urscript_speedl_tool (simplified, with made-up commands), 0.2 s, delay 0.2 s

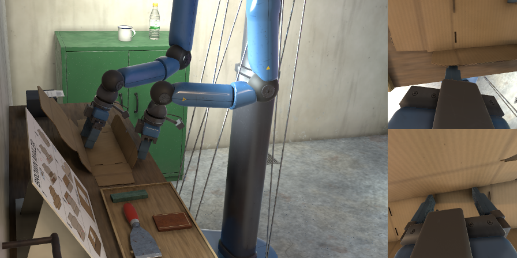R -327 689 1607, -37 92 -13, -32 0 95, 93. L -126 674 1466, -27 96 7, -7 -9 99, 0. Base. Camera 708, 2 37 93, 100 -6 0

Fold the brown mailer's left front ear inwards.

right: speedl(in_tool([0.000, 0.000, 0.000, 0.00, 0.00, 0.00]), a=5)
right: rq_move(1)
left: speedl(in_tool([0.001, -0.005, 0.001, 0.00, 0.00, -0.07]), a=5)
left: rq_move(254)
set_base([0.000, 0.000, 0.00])
